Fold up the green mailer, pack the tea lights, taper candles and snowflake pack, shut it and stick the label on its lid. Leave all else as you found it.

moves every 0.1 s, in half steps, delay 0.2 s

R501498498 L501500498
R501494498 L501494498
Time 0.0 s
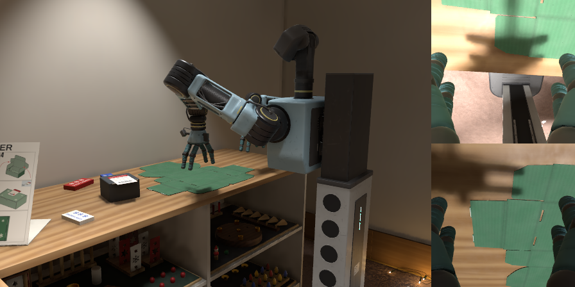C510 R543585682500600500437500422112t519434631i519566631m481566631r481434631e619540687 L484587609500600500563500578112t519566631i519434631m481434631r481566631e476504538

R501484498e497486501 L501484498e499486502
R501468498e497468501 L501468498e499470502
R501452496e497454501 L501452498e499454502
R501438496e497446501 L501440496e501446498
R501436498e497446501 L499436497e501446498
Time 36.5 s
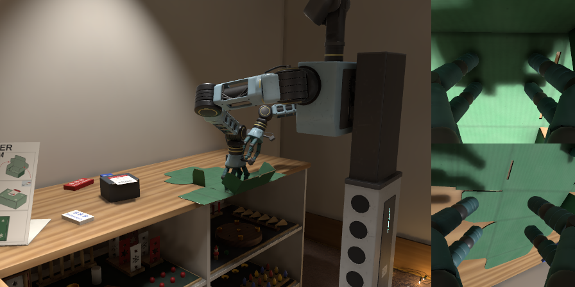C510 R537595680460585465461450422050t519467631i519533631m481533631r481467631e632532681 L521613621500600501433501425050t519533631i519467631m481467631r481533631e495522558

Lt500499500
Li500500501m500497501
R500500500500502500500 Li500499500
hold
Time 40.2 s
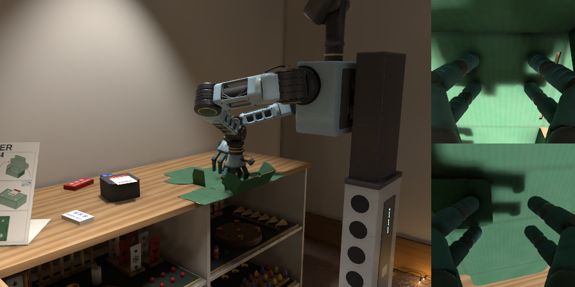C510 R507608662476597493437479425049t519468631i519533631m481533631r481467631e594533666 L521613621500600501433501426050t519533631i519467631m481466631r481533631e495521558

R523468523507502493500e510474518 L502508497r500499501
R533464529509500489500e512470522 L501504498
R541468532509500487500t500499500e519474522 L501500503i500499500m500502500
R551476529505500484500e517480521 L499494509i500501500
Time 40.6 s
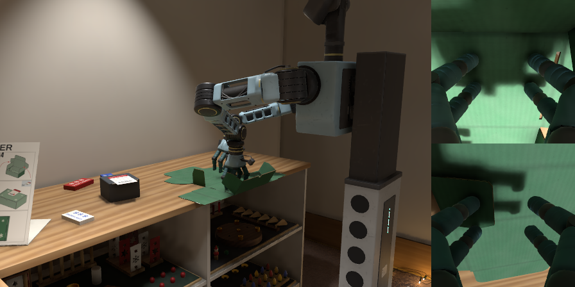C510 R509605663479598497435483425048t519468631i519533631m481533631r481467631e594531667 L521613621500600500433500426050t519533631i519466631m481466631r481533631e495521559

R556486525503500481500 L495488523
R559496520500500478500 L491484535
R556500513499500480500 L490484541500498500500m500499500r500501500
R548504510498500482500 L490490544t500501499
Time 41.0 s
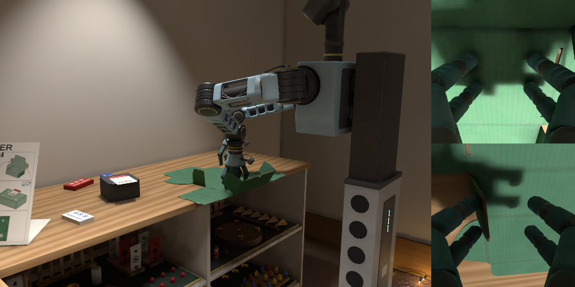C510 R517601669487599501434492425049t519468631i519533631m481533631r481467631e598527672 L520612623500600500433500426050t519532632i519466631m481467631r481532632e496521560

R534502506499500487500t500499500 L492494533
R519502503 L497498519
R508500498501500496500
hold
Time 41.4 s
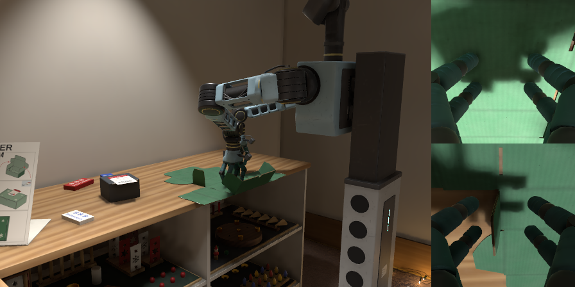C510 R525601671497600500434498425049t519468631i519533631m481533631r481467631e600526673 L518610629500600499434500425050t519533631i519466631m481467631r481533632e498522564

hold
hold
Rt500489500i500494500m500492501r500508501
Rm500488498r500512498
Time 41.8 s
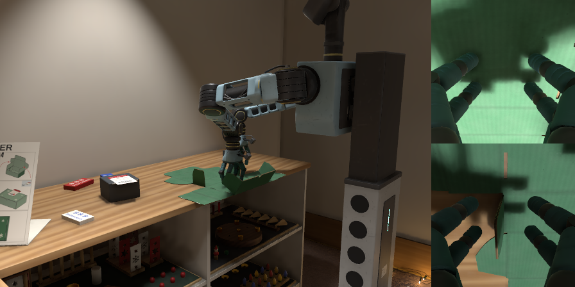C510 R526601672500600500434500425050t519467631i519533631m481533631r481467631e600526673 L518610631500600500434500425051t519533631i519466631m481467631r481533632e499522565

Rm500488498r500512498
Rm500488497r500512497
Rm500488497r500512497
Rm500489496r500511496
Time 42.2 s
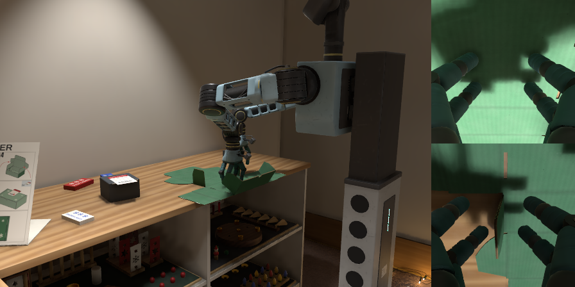C510 R526601672500600500434500425055t519457631i519528631m481524630r481476630e600526673 L518610631500600500434500425051t519533631i519466631m481467631r481533632e499522565

Rm500490497r500510497
Rm500491497r500509497 L501498498
Rm500492498r500508498
Rm500492497r500508497
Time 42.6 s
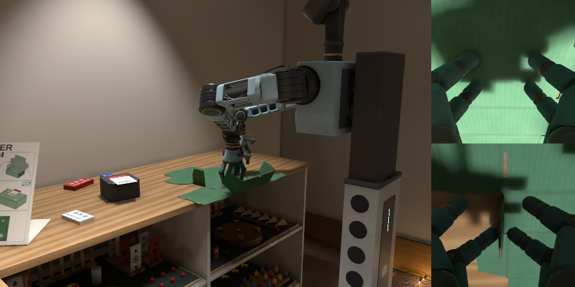C510 R526601672500600500434500425055t519456631i519528631m481511627r481489627e600526673 L518610631500600500434500425051t519533631i519466631m481467631r481533632e499522565

Rm500491497r500509497
Rr500509496
hold
hold
hold
R503500499
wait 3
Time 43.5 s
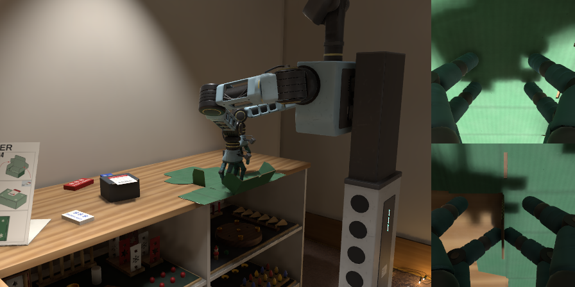C510 R526601672500600500434500425055t519456631i519528631m481507627r481492627e600526673 L518610631500600500434500425051t519533631i519466631m481467631r481533632e499522565

R504500498 L501502498t500506500i500494500m500494500r500506499
L501504498t500518500i500482500m500482500r500518499
L499508497t500528500i500471500m500471500r500529500
R502498497 L499510497t500524501i500473500m500474500r500526500
R503498495 L499516497m500482499r500518499
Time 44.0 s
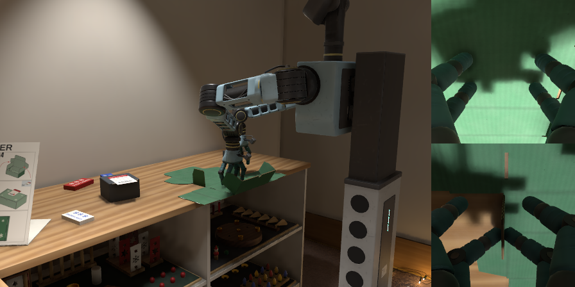C510 R526601672500600500434500425055t519456631i519528631m481507627r481492627e601526673 L518611631500600500434500425064t519540631i519461632m481461631r481539631e499522565

R504498493 L501518498t500506499m500492499
R508496491 L501518498i500498499
R510494488 L501516498e506502506
R517494482499500502500 L501516498t500501500e506502506
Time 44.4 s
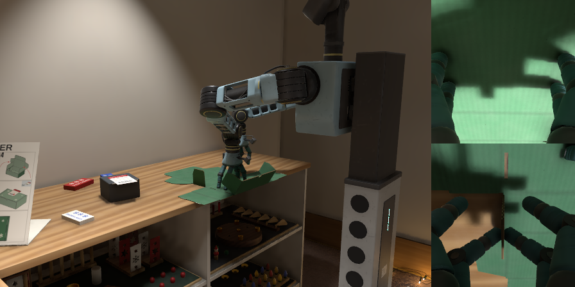C510 R527601671500600500434500425055t519456631i519528631m481507627r481492627e601526674 L518613631500600500434500425112t519565631i519434632m481434631r481566631e499524565

R523494477 Le506506506
R525496473496500502500 Lm500499500
R527500470494500501500 Lr500499501
R528504468493500503500 Li500499500
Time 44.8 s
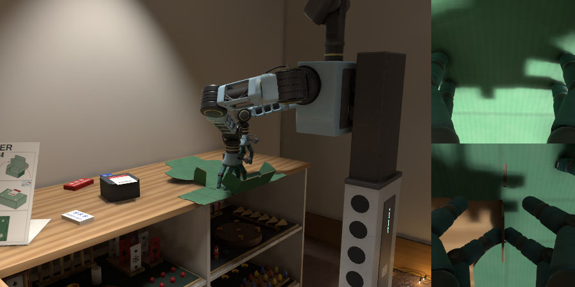C510 R530600668499600500434499425055t519456631i519528631m481507627r481492627e603525675 L518614631500600500434500425112t519567631i519434631m481435631r481567631e500523566

R528508468493500503500
R528512468493500503500
R527516470493500503500 Lr500498501
R524520470492500504500e522504507
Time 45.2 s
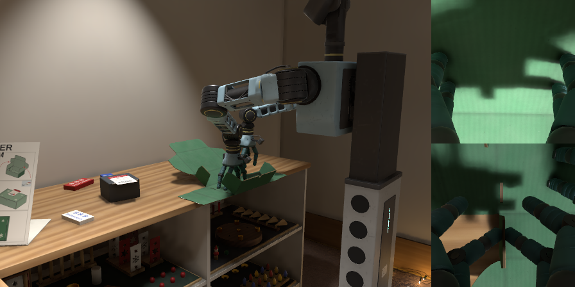C510 R534600663497600497434496425055t519456631i519528631m481507627r481493626e608526677 L518614631500600500434500425112t519567631i519434631m481434631r481567631e500523566

R520522470e517506504 Lt500499500m500498499
R514524471495500504500 Li500499500
R510526473 L499516497
R507528476 Li500499500
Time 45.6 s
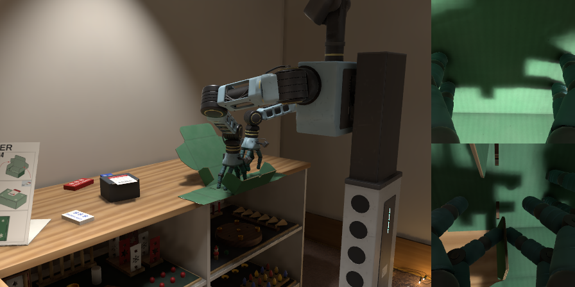C510 R538603659494600494434492425055t519456631i519528631m481507627r481493626e612527679 L518614631500600500434500425112t519566631i519434631m481434631r481567631e500523566

R503530478497498501500 Lt500499501
R500530481 L501516496500496500500r500498501
R498528484498496499500
R497524491498494499500 L501516496498494499500
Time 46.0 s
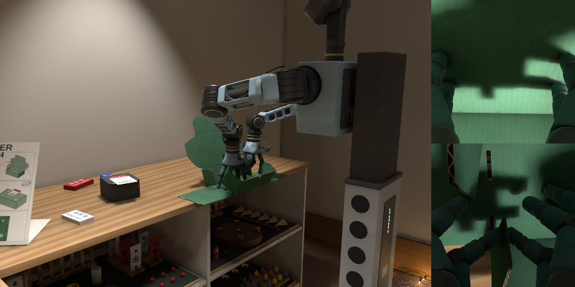C510 R539607655493600493434490425055t519456631i519528631m481508627r481493626e613529678 L518614631500600500434500425112t519566631i519434631m481434631r481567631e500523566

R497522493 L503516495498492499500
R498520499498496499500r500506497 Lr500498500
R500518500 Lm500499500
R499512502
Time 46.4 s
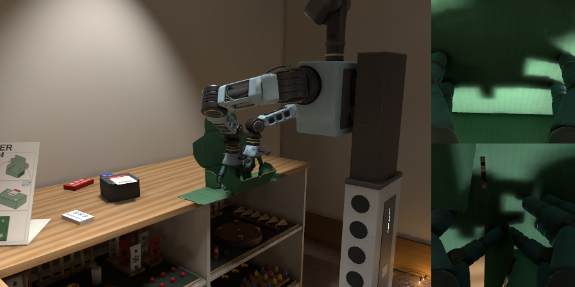C510 R539611653493599492436489424055t519456631i519528631m481509627r481493626e612531677 L518614631500600500435500424112t518566631i519434631m481434631r481566631e500523566

Rr500506498
hold
Rt499499500 Lt502500500
hold
L502512497t502494500i500506500m500506501r500492501
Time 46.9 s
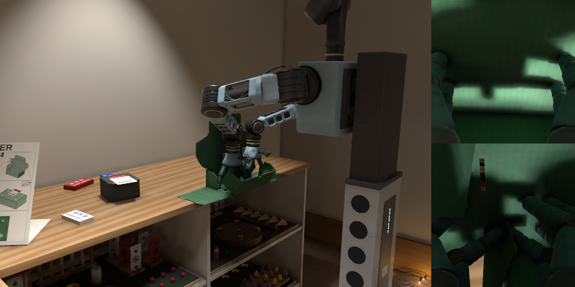C510 R539612653493599492437490423055t519456631i519528631m481509627r481493626e612532677 L518614631500600500435500424112t517566631i519434631m481433631r481566631e500523566

Rt499499501 L503496495500496500500t501488500i500512500m500513500r500487500
L506476492t501488500i500512500r500487500
L513446484503500502500t500487500i500513500m500513500r500487500
L521420475505502503500t500488500i500512500m500512500r500488500
L537408462506504506500t500488500i500512500m500512500r500487500e473440468
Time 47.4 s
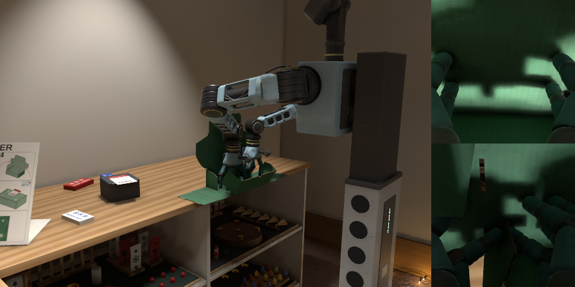C510 R539612653494599492436490424056t518456631i519528631m481509627r481493626e611532677 L519613630500600500436500423098t519556631i519442631m481442631r481556631e499523565

L550408449506506506500t500488500i500512500m500512500r500487500e476436467
L568424437507506507500t500488500i500512500m500512500r500488500
L582446430509504508500t500495500i500511500m500511500r500495500
L596474424508502510500t500495500i500505500m500505500r500495500
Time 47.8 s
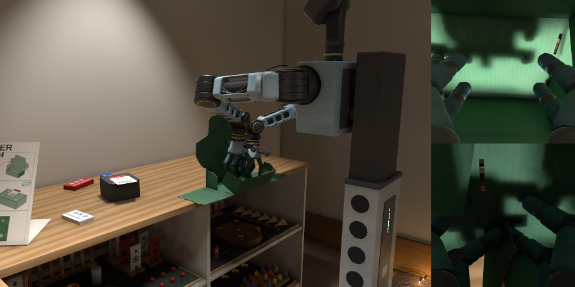C510 R538612653494599492436490424056t518455632i519528631m481509627r481493626e611531677 L524598625497600504434501424070t519542631i519456631m481456631r481542631e495513559

L602498426505502511500i500505500m500505500r500496500
L596524434504502508500t500491499i500512499m500512499r500487499e521510538
L580542447503500507500t500499500i500502500m500502500r500498500e523526541
L554558469502500504500e523538537
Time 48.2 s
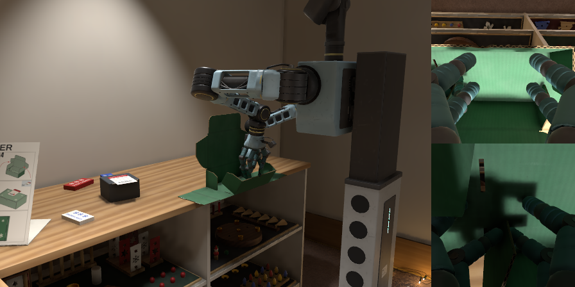C510 R538612653494600492436490424056t518455632i519528631m481509627r481493626e611531677 L539591612491599510433501426053t519534631i519465631m481465631r481535631e494509558

L534566489e520546528
R499506502 L511562505m500498500e517540518
R499504502 L495550516e512530510
L481528526e503512502
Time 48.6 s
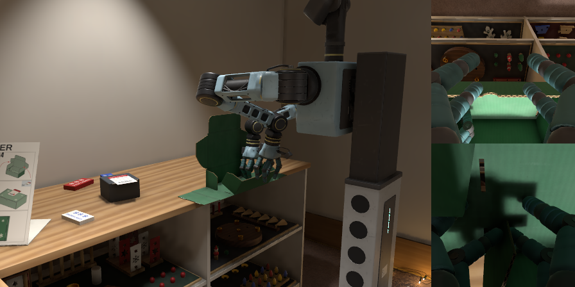C510 R538612653494599492436490424056t518456632i519528631m481509627r481493626e611532677 L550600606487599511433500426048t519532631i519468631m481468631r481532631e498514565

R502502501 L473508530e498496499
L469490530502500501500
Rt501500499 L469480530
R500502500t502500498 L472478525
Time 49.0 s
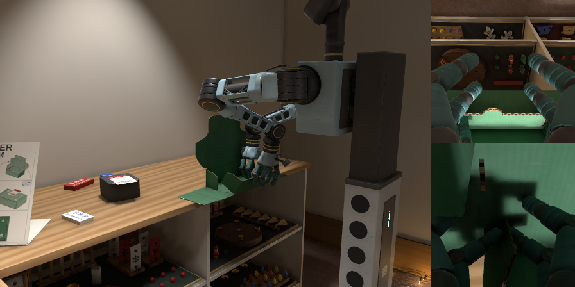C510 R538612653494599492436490423056t518455632i519528631m481509627r481493626e611531677 L548607610488599511433500426049t519533631i519467631m481467631r481533631e499517566

L476480522
L482486517
Rt499500501 L487490513
L491494506
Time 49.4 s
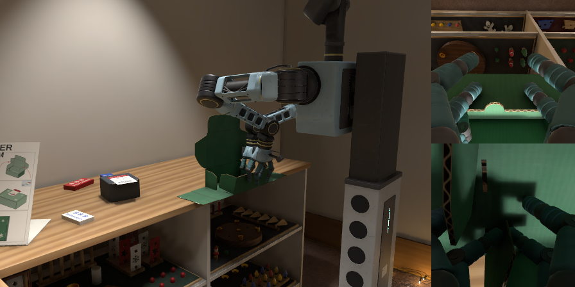C510 R538612653493599492437489423056t519456630i519528631m481508627r481493626e612531677 L543604615487599511433500426049t519533631i519467631m481467631r481533631e498515565

hold
hold
hold
Rt500509500i500492500
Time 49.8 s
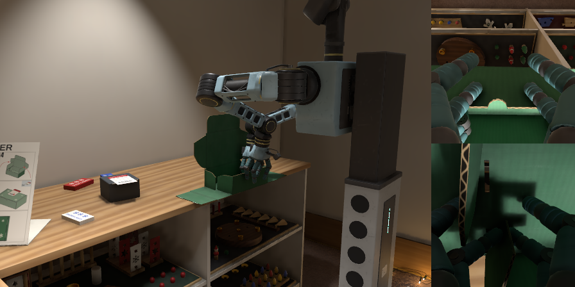C510 R538612653493599492437489423056t518456631i519528631m481508627r481493626e612531677 L541602616487598511433500426049t519533631i519467631m481467631r481533631e497514564

Rt500517500i500491499
Rt500516501i500488497
Rt500515500i500488497 Lm500499500
Rt500515499i500488496
Rt500515498i500490497
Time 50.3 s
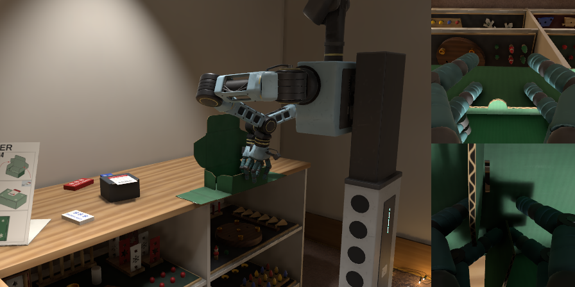C510 R538612653493599492437489423033t518470632i519519630m481508627r481493626e612531677 L541602616487598512433500426049t519533631i519467631m481467631r481533631e497514564

Rt500515498i500490497
Rt500514497i500491497
Rt500514496i500492497
Rt500515494i500491496
